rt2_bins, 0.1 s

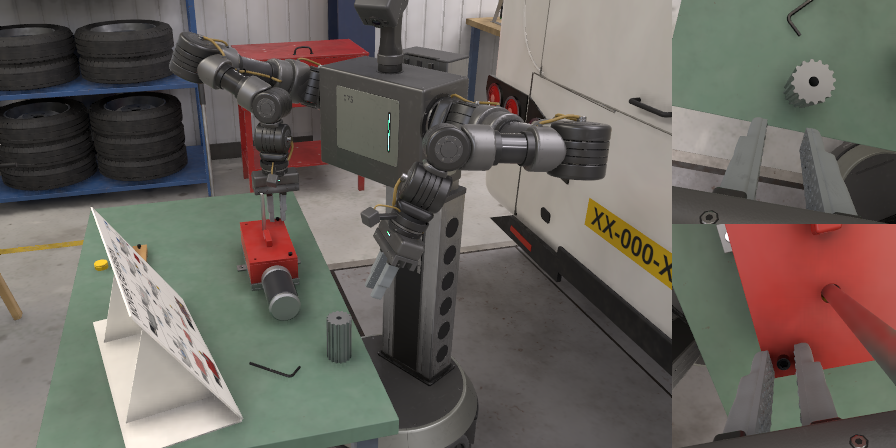R 362 -96 928, 0 0 -100, 87 -49 0, 17. L 523 394 1006, 36 -21 -91, -50 -87 0, 27. Base. Camera 1262 1070 1633, -62 -65 -45, -72 69 -1

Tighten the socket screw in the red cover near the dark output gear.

0 128 128 128 128 128 107 215 128 128 128 128 128 128 193 128 128 128
